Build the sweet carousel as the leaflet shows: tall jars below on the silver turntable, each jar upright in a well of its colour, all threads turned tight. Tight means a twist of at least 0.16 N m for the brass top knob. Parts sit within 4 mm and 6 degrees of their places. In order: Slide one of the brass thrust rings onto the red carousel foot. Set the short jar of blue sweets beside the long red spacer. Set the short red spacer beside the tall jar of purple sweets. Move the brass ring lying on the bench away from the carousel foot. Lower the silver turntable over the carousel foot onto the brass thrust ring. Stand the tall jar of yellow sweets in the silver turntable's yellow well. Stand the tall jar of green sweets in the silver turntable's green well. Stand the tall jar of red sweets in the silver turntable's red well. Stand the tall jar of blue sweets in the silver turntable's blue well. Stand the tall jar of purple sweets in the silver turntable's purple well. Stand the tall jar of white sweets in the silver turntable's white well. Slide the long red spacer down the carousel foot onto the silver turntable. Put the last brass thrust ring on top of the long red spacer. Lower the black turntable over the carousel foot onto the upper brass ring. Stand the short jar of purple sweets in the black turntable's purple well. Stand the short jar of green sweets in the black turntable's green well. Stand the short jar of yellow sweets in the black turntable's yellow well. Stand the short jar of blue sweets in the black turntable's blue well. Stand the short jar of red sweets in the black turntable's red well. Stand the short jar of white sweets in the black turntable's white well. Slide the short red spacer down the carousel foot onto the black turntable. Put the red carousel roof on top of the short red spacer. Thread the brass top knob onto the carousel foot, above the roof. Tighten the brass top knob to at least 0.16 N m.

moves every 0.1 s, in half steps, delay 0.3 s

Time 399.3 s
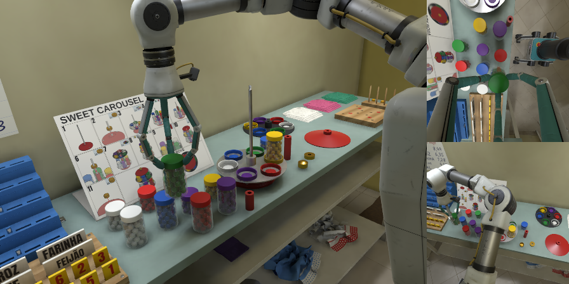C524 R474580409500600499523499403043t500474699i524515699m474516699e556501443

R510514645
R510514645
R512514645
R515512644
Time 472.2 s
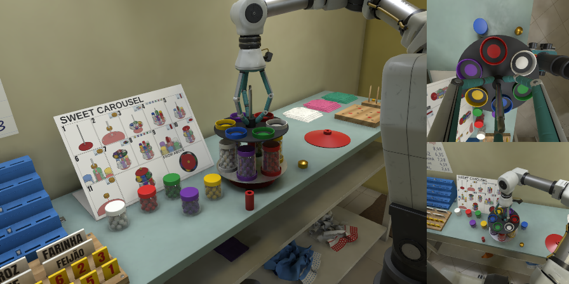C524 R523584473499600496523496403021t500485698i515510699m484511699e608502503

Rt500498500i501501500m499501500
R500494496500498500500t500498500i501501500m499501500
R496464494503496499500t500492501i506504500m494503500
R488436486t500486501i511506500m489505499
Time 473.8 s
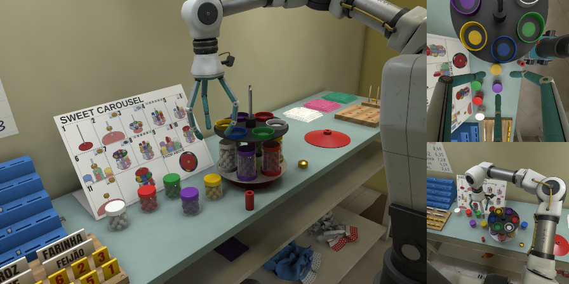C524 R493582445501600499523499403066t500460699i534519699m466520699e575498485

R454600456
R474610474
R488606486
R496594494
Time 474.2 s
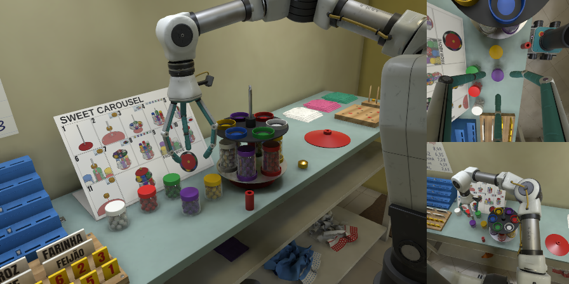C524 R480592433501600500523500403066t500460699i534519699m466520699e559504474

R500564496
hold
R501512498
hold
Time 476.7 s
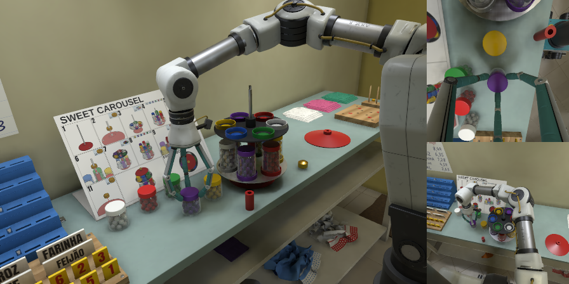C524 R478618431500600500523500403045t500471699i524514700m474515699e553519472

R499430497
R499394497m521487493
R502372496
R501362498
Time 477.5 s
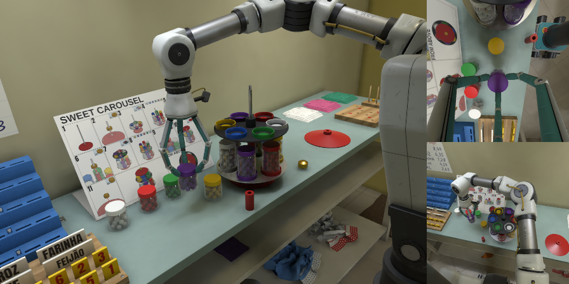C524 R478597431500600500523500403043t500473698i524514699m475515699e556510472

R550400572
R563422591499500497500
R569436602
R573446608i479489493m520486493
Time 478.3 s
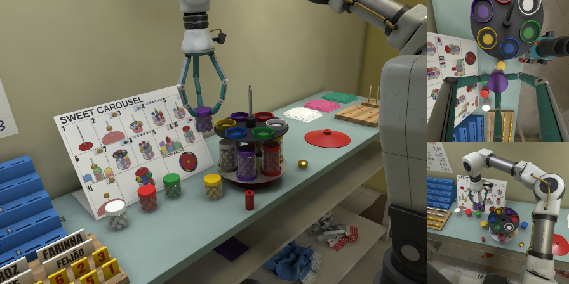C524 R491566453500600500523500403043t500473698i523514699m475515699e574494482

R573452608e584488537
R573458608e583496536
R572468605e578498532
R560506587e566518535
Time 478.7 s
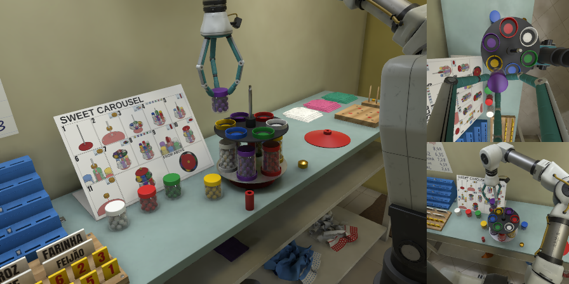C524 R503559470500600499523499403043t500473698i523514699m475514699e588493490

R546546566i481488493m522487493e548530534
R525576537
R513580516
R503558503
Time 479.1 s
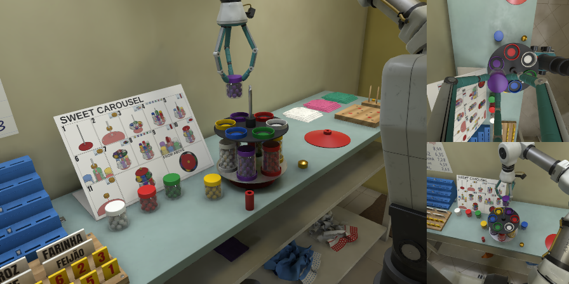C524 R514556486500600499523499403043t500473698i523514699m475514699e601492495

hold
hold
hold
hold
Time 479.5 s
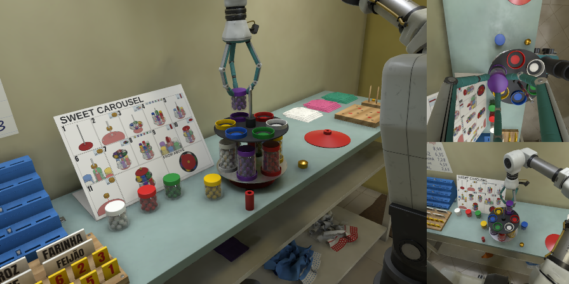C524 R516567490501600500523499403043t500473698i524514699m475515699e604498499

hold
R502506494502498501500
R503514493
R503522493
R502524494
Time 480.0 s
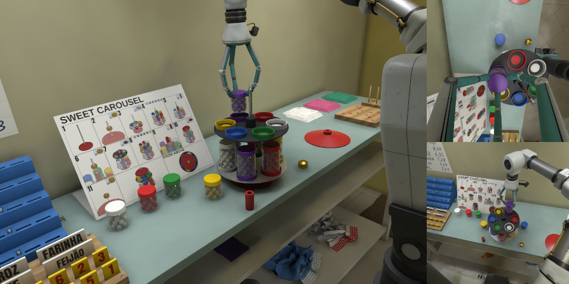C524 R516568490501600500523500403043t500473698i524514699m475515699e604498500

R502524496
R501522498
R501514498
R499508497
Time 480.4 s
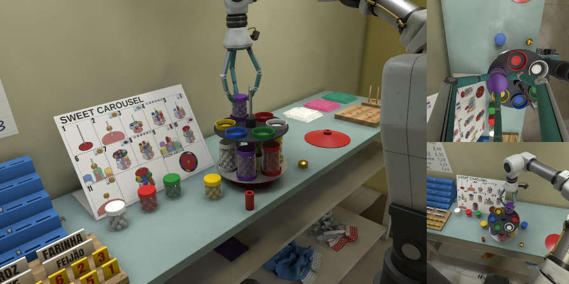C524 R517572490500600500524500403043t500473698i524514699m475515699e605499500

hold
hold
hold
R500498496500502500500t500511497i485492495m516490495
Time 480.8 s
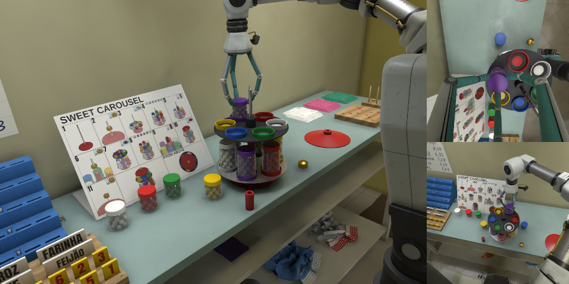C524 R517575490500600500524500403043t500473698i524514699m475515699e605501501

Rt500504500i495497499m506497499
Rt500499500i501500500m499500500
R499490497t500499500i501501500m499501500
R494460493t500499500i501501500m498501500
R484432487499498502500t500498500i502501500m498501500
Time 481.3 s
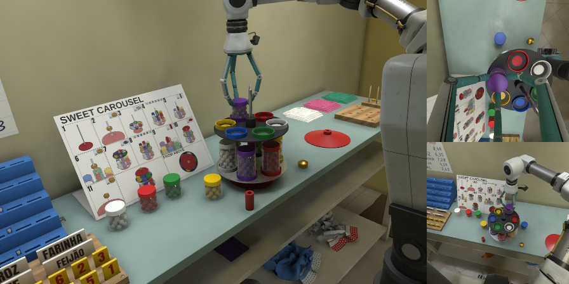C524 R517575490500600500523500403044t500472699i524514699m474515699e605501501

R455442463499490502500t500494500i506503500m496502500
R421476440500482500500t500491500i508505500m494503500
R396514422500474500500e393506460
R382536414500472500500
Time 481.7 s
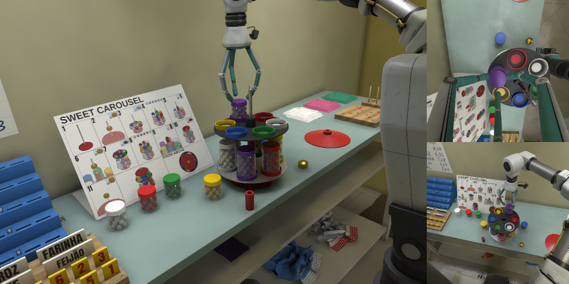C524 R515569489500600500523500403049t500470699i526515699m472516699e604499500

R381546412502472501500m498501500
R384548411502472501500
R382550410502472501500
R381550412499472502500
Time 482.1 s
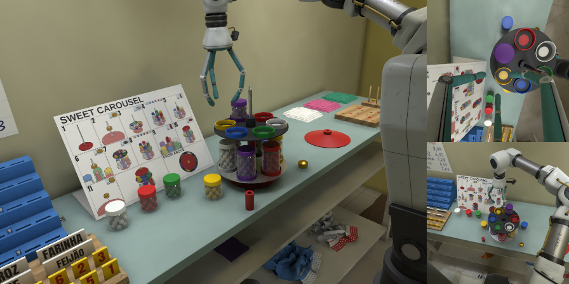C524 R500570478500600500536499407064t500462699i533520699m467519699e590499494

R383554412499472502500
R390560417501472503500
R404576426501476503500
R420592437501480503500
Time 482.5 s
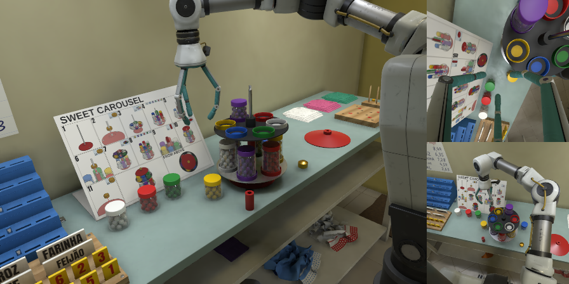C524 R481578465501600500549499413065t500462699i533520699m466520699e570504485

R445608456
R466616472
R484612487
R494600493
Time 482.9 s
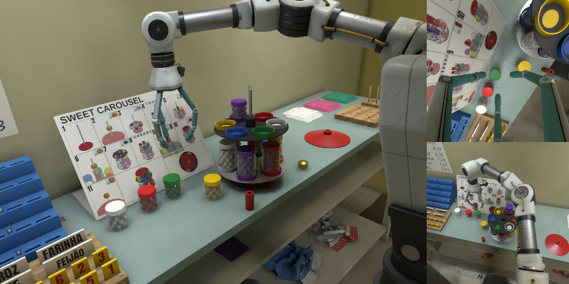C524 R466591453500600500560500420065t500462699i533520699m466520699e555513473

R499570497
hold
hold
hold
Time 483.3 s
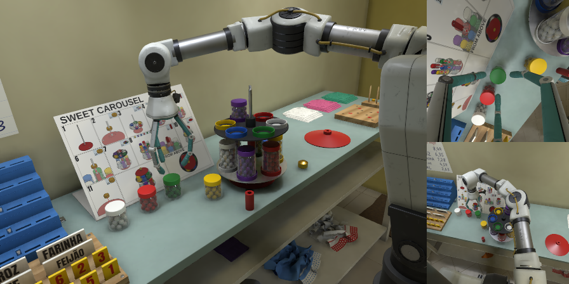C524 R463608451500600500561500421065t500462699i533520699m466520699e550523470

hold
R502512496t500502500i498499500m502499500
R502526496501498498500t500504500i496497500m504498500
R502536496
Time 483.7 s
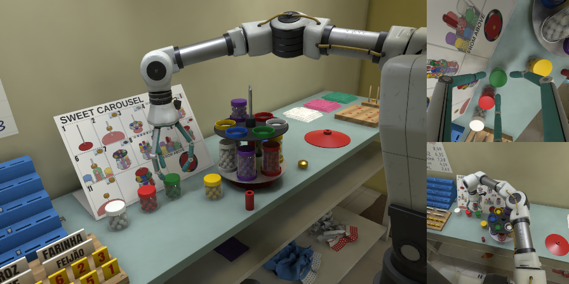C524 R463611451500600500561500421065t500462699i533520699m466520699e550526471

R502536496t500504500i496498500m504498500
R501526498t500504500i496498500m504498500
Ri496498500m504498500
Rt500504500i496498500m504498500
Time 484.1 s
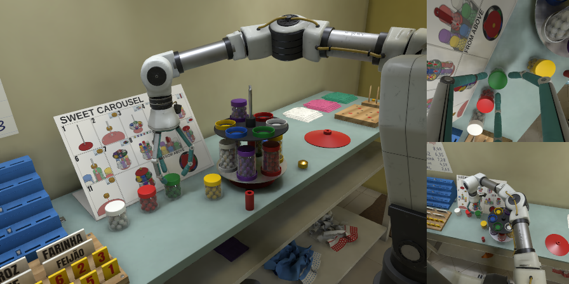C524 R463615451500600500562500422057t500465699i530517699m469518699e550528470

R502500496t500504500i496498500m504498500
Ri496498500m504498500
Rt500500501i499499500m501499500
Rt500506499i491495498m509495498
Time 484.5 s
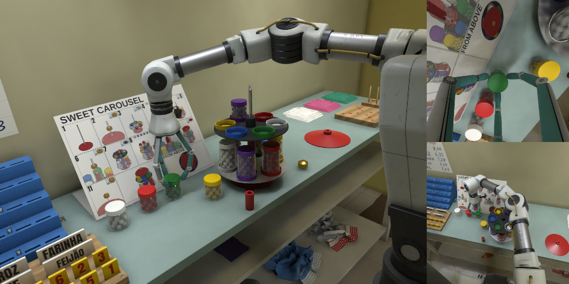C524 R463618451500600500562500422047t500470699i526515699m474516699e549530470

Rt500513497i484490495m517490495
R501492498t500517495i479488493m521488493
R501464498
R501428498t500515496
R501394498m520487493
R501372498e507436490
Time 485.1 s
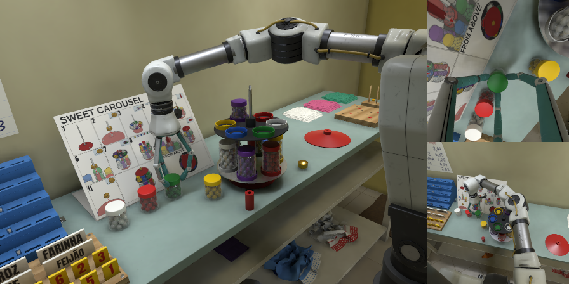C524 R463618451500600500562500422043t500472699i524514699m476515699e549530470

R502360496e505432485
R505356498e509430484
R520360498e521428496
R539368500500498500500
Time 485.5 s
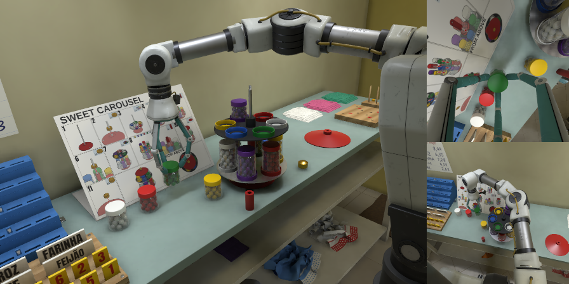C524 R463605451500600500562500422043t500472699i524514699m476515699e550523470

R572386500
R600406502500496500500
R620428504500494500500
R630446506
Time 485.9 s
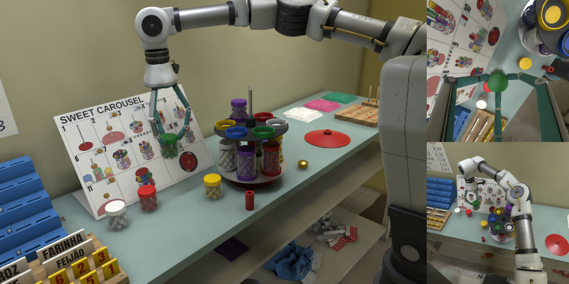C524 R465583452500600500562500422043t500472699i524514699m476515699e554511470

R635456506498494499500
R637460505
R640462504499494497500
R638460503
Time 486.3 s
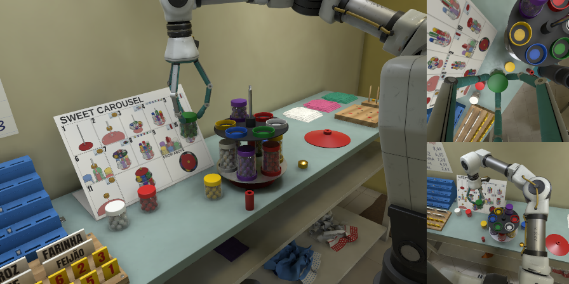C524 R482570452499600501564501423043t500472699i524514699m476515699e568500480

R638462503501494498500
R635464504
R631480504499494497500
R618502503e600502537
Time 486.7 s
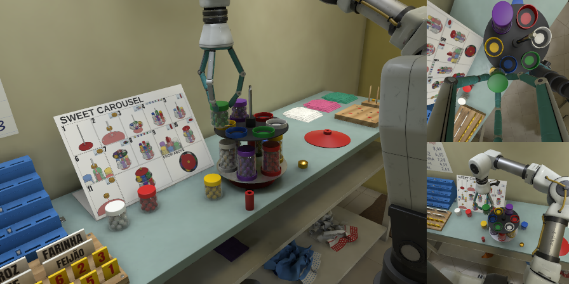C524 R504565454499600500566501425043t500472699i524514699m476515699e586495490

R582534501
R546554498
R519548497
R503530497
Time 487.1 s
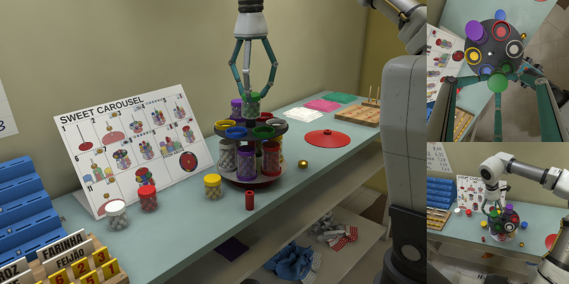C524 R524561455499600500568501427043t500472699i524514699m476515699e603493497

hold
hold
hold
hold
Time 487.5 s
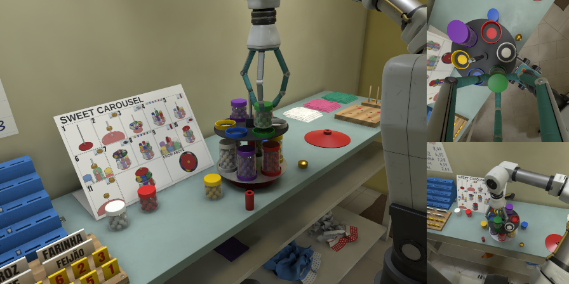C524 R530568455500600500569500427043t500472699i524514699m476515699e607496499

R500506496
R501514494502500501500
R501520494
R500522496
R499522497
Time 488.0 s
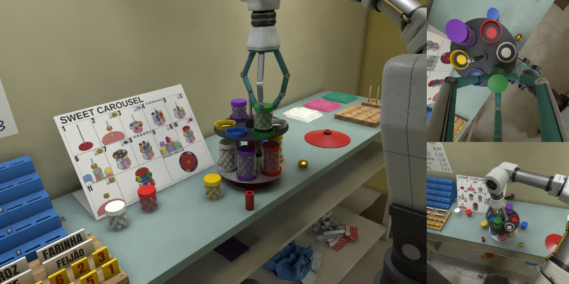C524 R530569455500600500569500427043t500472699i524514699m476515699e607496499

R499522497
hold
hold
hold
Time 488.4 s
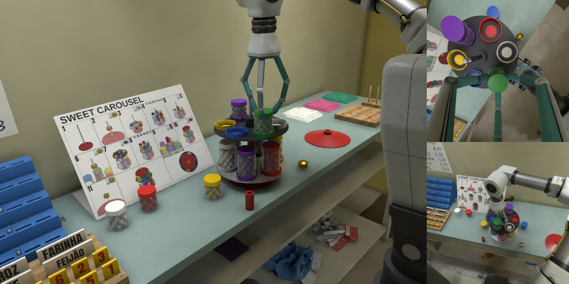C524 R530573455500600500569500427043t500472699i524514699m476515699e606497500

hold
Rt500511497i485490495m515490495
R499498497500502500500t500504499i495497499m505497499
Rt500499500i501500500m499500500
R499492497500500500500t500499500i501501500m499501500
R499464497t500498500i501501500m499501500
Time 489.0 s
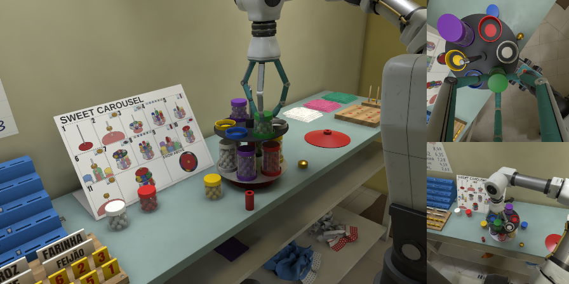C524 R530575455500600500569500427043t500472699i524514699m476515699e606498500

R495432496500500500500t500498500i502501500m498501500
R482416492500506500500t500495500i505503500m495503500
R460426487500514500500t500492500i508504500m493504500
R432464481500528500500t500493501m494503500e444474467
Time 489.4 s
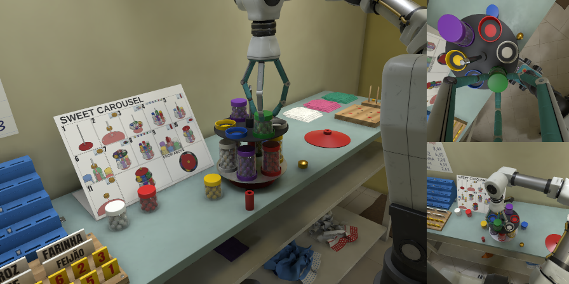C524 R530574455500600500568500427047t500470699i526515699m474516699e606498500

R406506477500538500500e420486463
R389538474500546500500
R381556473500548500500m499500500
R383568473502550501500
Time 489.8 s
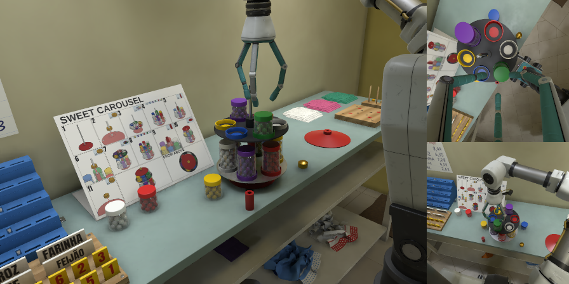C524 R525562454500600500564500423062t500462699i533519699m468519699e603493497

R391576475502548501500
R407586477502540501500
R427598482501530503500
R449608487501518503500
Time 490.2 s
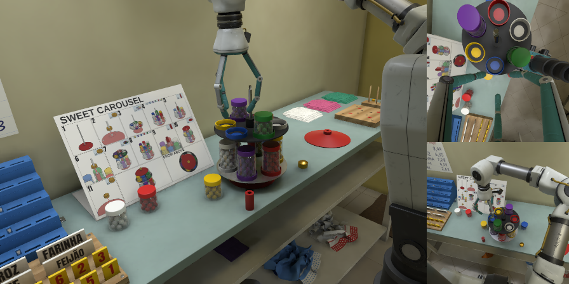C524 R508570450501600500542499409065t500461700i534519699m466520699e587494490

R471616492
R485618494
R494618498
R499608497
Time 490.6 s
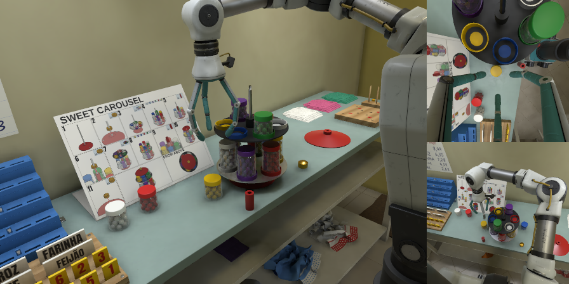C524 R495585448501600500524500403065t500461700i534519699m466520699e574500485

R502596496
R500564496
R500536496
hold
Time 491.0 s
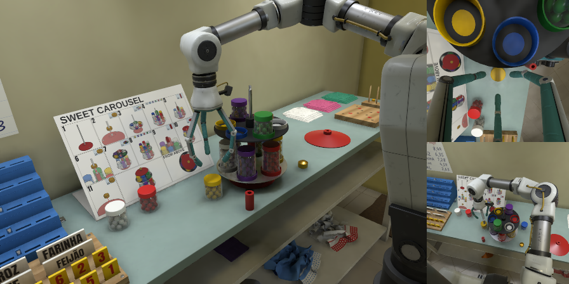C524 R493603447500600500523500403065t500461700i534519699m466520699e570509486

hold
hold
R501498498
R501500498t500503500i498499500m502499500
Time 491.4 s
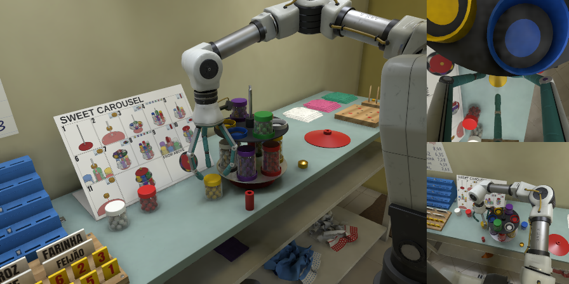C524 R493612447500600500523500403065t500461700i534519699m466520699e568514487

R501510498t500505500i496498500m504498500
R501524498t500505500
R501532498t500505500i496498500m504498500
R501532498498500499500t500505500i496497500m504498500
R502522496t500505500i496497500m504497500e494512499
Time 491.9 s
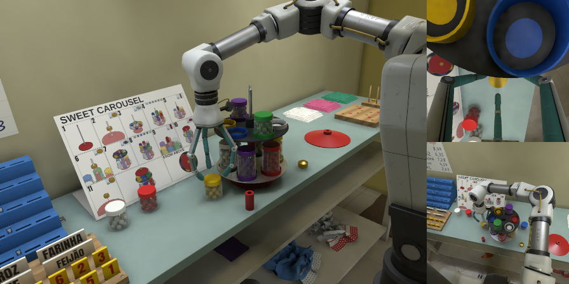C524 R493612447500600500523500403059t500465700i531518699m468518699e568514487

Rt500505500i496497500m504497500
Rt500505500i496498500m504497500
Rt500501500i496498500m500500501
R499500497t500504499i495497499m505497499
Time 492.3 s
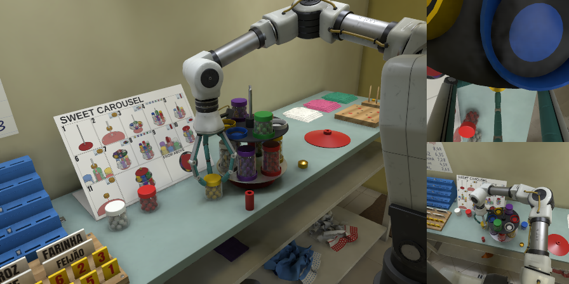C524 R493617447500600499523499403048t500470700i527515699m473516699e568517487

Rt500510497i487493496m513492496
Rt500517495i480489493m522488493
Rt500517495i479488493m522487493
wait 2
R501462498
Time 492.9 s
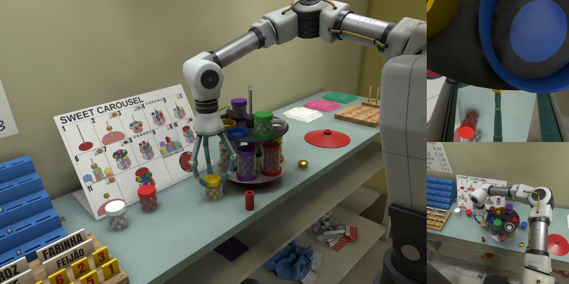C524 R493618447500600499523499403043t500474699i524514699m475515699e567516487

R501426498
R501386498
R502366496
R500354496
R500350496
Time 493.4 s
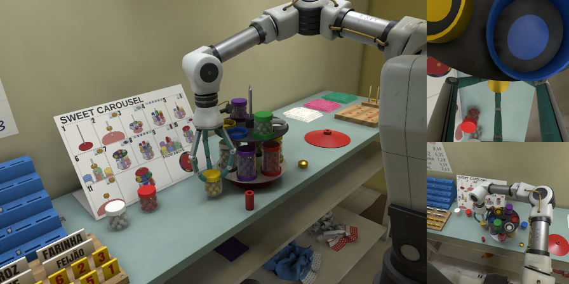C524 R493612447500600499523499403043t500474699i524514699m475515699e568514487

R502350496
R500352500500502500500
R494364524500506500500
R487382549500512500500
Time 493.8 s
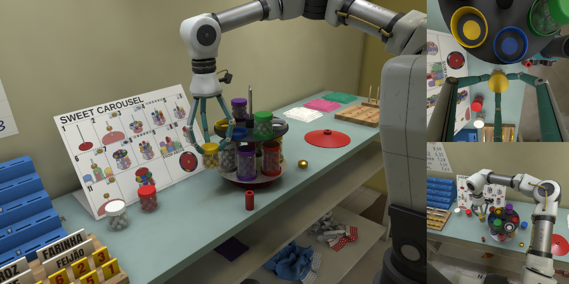C524 R493590447500600499523499403043t500474699i524514699m475515699e572504486

R485418585500520500500
R494454611502526501500
R528482612502530501500e550498535
R565496602502530501500e577496549
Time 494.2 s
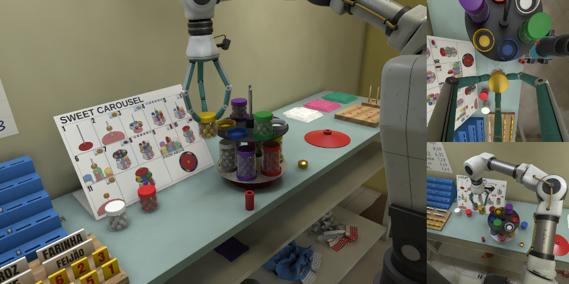C524 R492569452500600499520499402043t500474699i524514699m475515699e575496484

R582508577502526501500e585496550
R580516552502520501500e578498542
R555518530501514498500
hold
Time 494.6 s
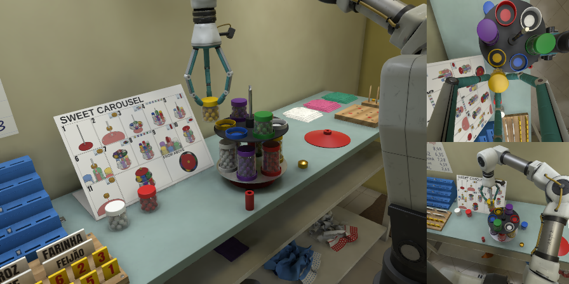C524 R496566469499600500504500400043t500474699i524514699m475515699e582494488

hold
hold
hold
R499506497
